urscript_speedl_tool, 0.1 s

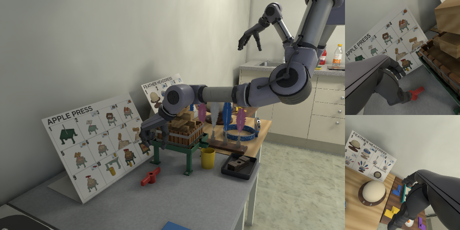R 432 105 1473, 0 100 0, -79 0 62, 96, tips 15 -12 123, 26 105 124, 5 106 125, -16 106 122, -40 102 103. L -63 396 845, 1 100 1, 88 -1 -47, 43, tips 15 -17 124, 23 -76 125, 5 -76 125, -11 -40 66, -27 -38 59. Base. Camera 1314, 0 32 95, 100 1 0

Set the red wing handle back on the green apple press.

speedl(in_tool([0.000, 0.000, 0.000, 0.00, 0.00, 0.00]), a=5) # right
rq_move(0) # right
set_thumb([0.000, 0.000, 0.000]) # right
set_index([0.000, 0.000, 0.000]) # right
set_middle([0.000, 0.000, 0.000]) # right
set_ring([0.000, 0.000, 0.000]) # right
set_little([0.000, 0.000, 0.000]) # right
speedl(in_tool([-0.093, -0.010, 0.176, 0.00, 0.00, 0.00]), a=5) # left
rq_move(140) # left
set_thumb([0.000, 0.000, 0.000]) # left
set_index([0.000, 0.000, 0.000]) # left
set_middle([0.000, 0.000, 0.000]) # left
set_ring([0.000, 0.000, 0.000]) # left
set_little([0.000, 0.000, 0.000]) # left
set_base([0.000, 0.000, 0.00])
